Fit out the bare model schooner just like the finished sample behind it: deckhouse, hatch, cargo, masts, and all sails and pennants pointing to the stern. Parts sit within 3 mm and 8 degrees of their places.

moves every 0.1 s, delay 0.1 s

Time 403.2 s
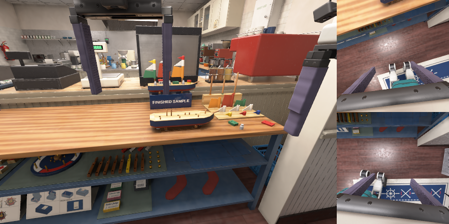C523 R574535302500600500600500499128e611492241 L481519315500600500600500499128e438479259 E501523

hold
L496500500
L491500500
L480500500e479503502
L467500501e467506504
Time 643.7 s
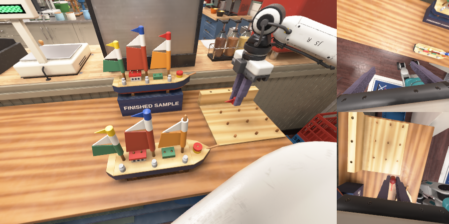C544 R561584349502600500515500401020e616535300 L394510267500600500584500554128e402478201 E468544

R454481482
R456480478e478483520
R457481474
R459481471500500500500
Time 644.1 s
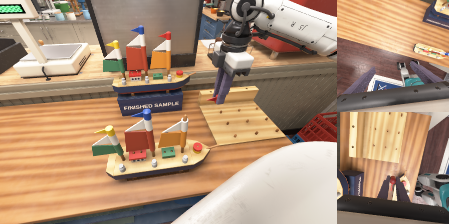C544 R541576340502600500515500401020e607529310 L394510267500600500584500554128e402478201 E468544

R461482469
R462482467
R463482467e473479513
R466485470e472479511
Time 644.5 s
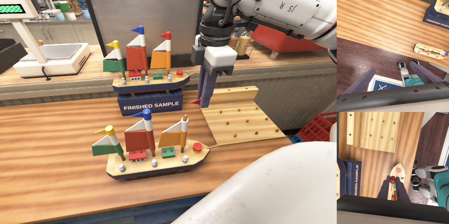C544 R524568326503600501515500401020e596522317 L394510267500600500584500554128e402478201 E468544

R470490474e473483509
R479497482
R488501490
R495502495
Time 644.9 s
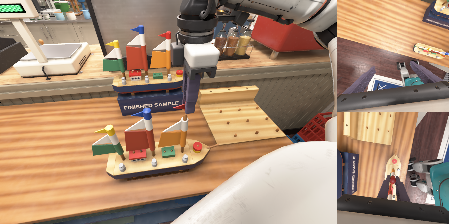C544 R512564316502600500515500401020e584514322 L394510267500600500584500554128e402478201 E468544

hold
hold
R500500501
R500501501
R499504501
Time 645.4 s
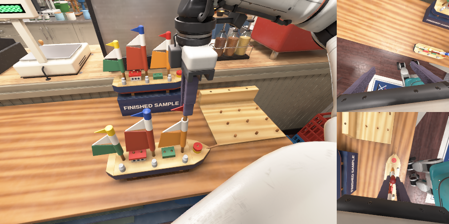C544 R512565316502600500515500401020e584514322 L394510267500600500584500554128e402478201 E468544

R499508500500499500500
R500510500
R501510500
R502511500500500501500
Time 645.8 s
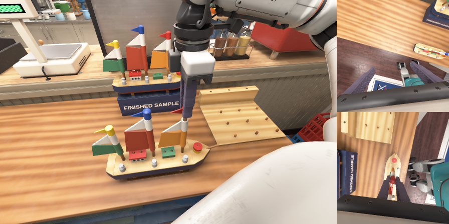C544 R512568316502600500516500401020e584515322 L394510267500600500584500554128e402478201 E468544

R504511500500500502500
R507507501
R508503501
R505501501
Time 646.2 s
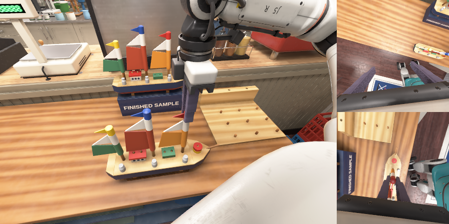C544 R514572316500600500516500401020e587518322 L394510267500600500584500554128e402478201 E468544

hold
R498501500
R496501499
R494501499
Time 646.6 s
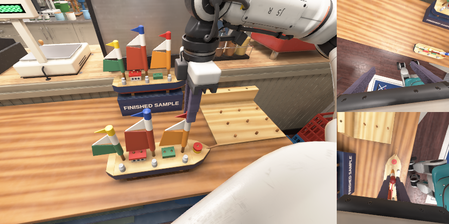C544 R514572316500600500516500401020e588518321 L394510267500600500584500554128e402478201 E468544

R495501499
R497501500
hold
hold
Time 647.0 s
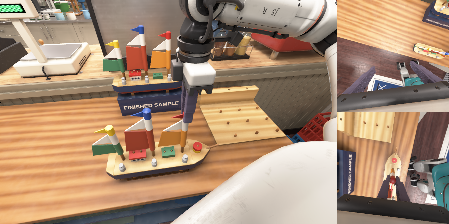C544 R513572316500600500516500401020e586518322 L394510267500600500584500554128e402478201 E468544

hold
R500501500500500500513
hold
hold
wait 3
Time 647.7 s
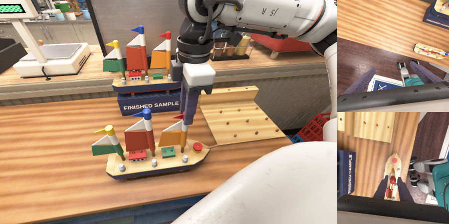C544 R513573316500600500516500401033e586518322 L394510267500600500584500554128e402478201 E468544

R500497500
R500492500
R500483500500500500540
R500473500500500500540
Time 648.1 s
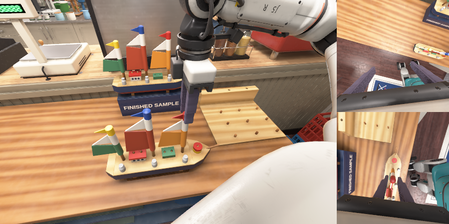C544 R513569316500600500516500401033e586516322 L394510267500600500584500554128e402478201 E468544

R501466493500500500540e497485497
R502463483500500500540e497480495
R504468471500500500540e497481494
R506476460500500500540e498482493
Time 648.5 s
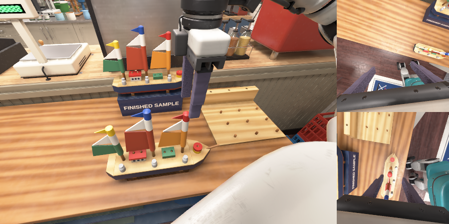C544 R513556311500600500516500401073e585511321 L394510267500600500584500554128e402478201 E468544

R507483456499500500540
R506486458499500500540
R505490467499500499540
R503494479499500499536
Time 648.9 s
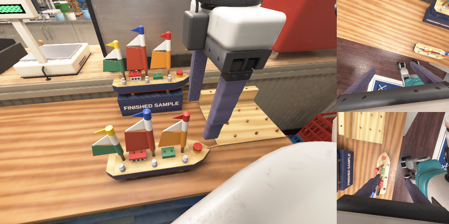C544 R516548292500600501516501401112e583503317 L394510267500600500584500554128e402478201 E468544

R501497488
hold
hold
hold
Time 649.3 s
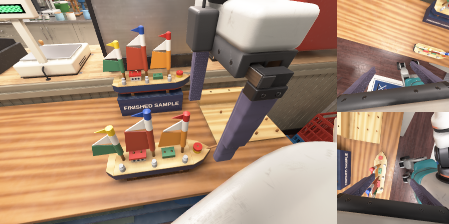C544 R517547289500600500516500401128e582501317 L394510267500600500584500554128e402478201 E468544

R500503505500500500460
R499505511500500500460
R497509520500500500460
R495514530500500500460
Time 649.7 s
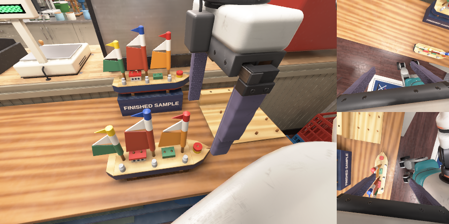C544 R516549294500600500516500401100e583504318 L394510267500600500584500554128e402478201 E468544

R494518538500500500460e505515505
R494520542500500500460
R494521538501500501460
R495520531501500501471
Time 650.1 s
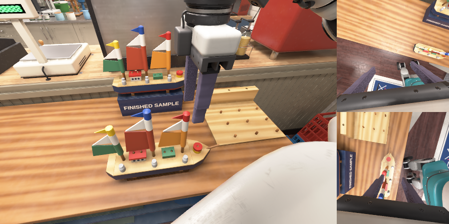C544 R514556309501600499516499401054e584509320 L394510267500600500584500554128e402478201 E468544

R497515521501500500500
R498510511
R499506504
hold
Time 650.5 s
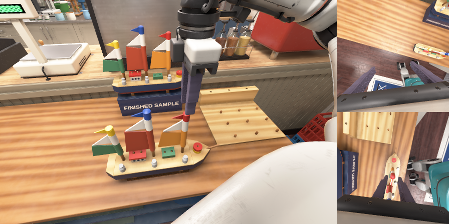C544 R512563316501600499516499401036e585514322 L394510267500600500584500554128e402478201 E468544

hold
hold
hold
R500505500
R500511499
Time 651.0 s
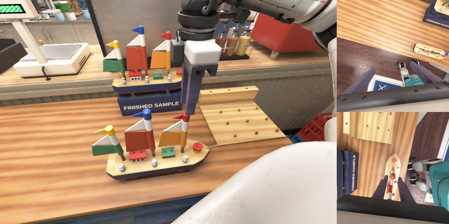C544 R512563316500600500516500401036e585514322 L394510267500600500584500554128e402478201 E468544

R500516499
R500518500500499500500
R500517500
R500513500
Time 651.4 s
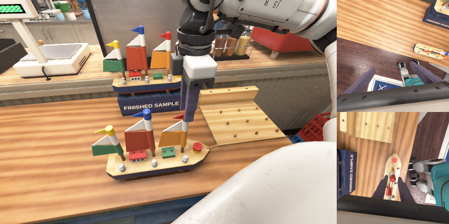C544 R512571316501600500517500401036e586517322 L394510267500600500584500554128e402478201 E468544

R500507500
hold
hold
R500500500500500500464
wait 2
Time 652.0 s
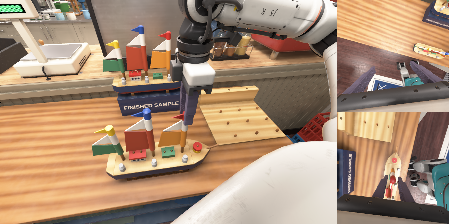C544 R512573316500600500517500401036e586518322 L394510267500600500584500554128e402478201 E468544

hold
hold
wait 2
R503500500500501500500
R505500500
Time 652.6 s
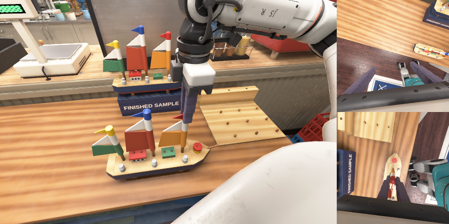C544 R513573316500600500516500401020e586518322 L394510267500600500584500554128e402478201 E468544

R506500500
R506500500500501500500
hold
hold
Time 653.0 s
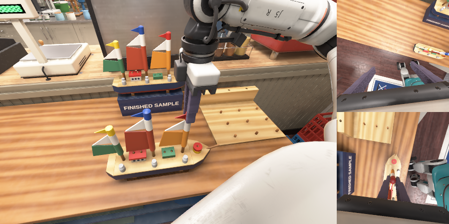C544 R515573316500600500515500401020e588519321 L394510267500600500584500554128e402478201 E468544

R498500500
R496500500e497494500
R495500499e496495501
R495500499
